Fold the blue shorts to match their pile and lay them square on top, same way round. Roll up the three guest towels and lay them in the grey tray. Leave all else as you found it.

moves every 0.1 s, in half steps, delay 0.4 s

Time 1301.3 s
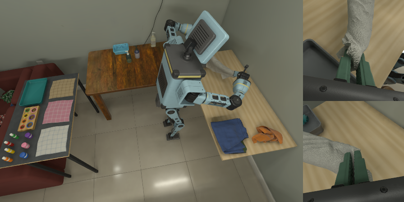C557 R700794521524561575595500470005e647759413 L638788592545569444422500437011e539730628

R475518474 L475516477500502500500
R476518476 L476516479
R478518475499498501500 L477518477500502500500
R478520475 L479520479
R477520477500498500500 L479520479500502500500
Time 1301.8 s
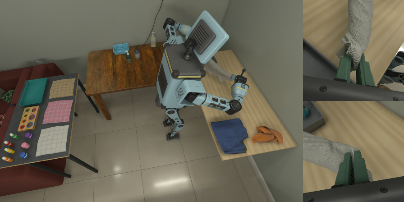C557 R694798514523561576596500471005e645762405 L632793587545569443422500438011e537726627

R477522477 L479520479500504500500
R477522477500498500500 L480520478
R479522476 L481522479500502500500
R479524476500498500500 L480522478501504501500
R477524477500496500500e489502472 L480522478
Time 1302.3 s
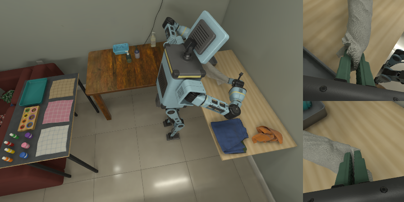C557 R688804507521561576596500473005e642764397 L626798580544569443420500440011e535724626

R479524476 L481522479500502500500
R479524476 L481524479500504500500
R477524477500498500500 L481522479
R479526479 L483524481500502500500
R481526479500498500500 L484524482500502500500
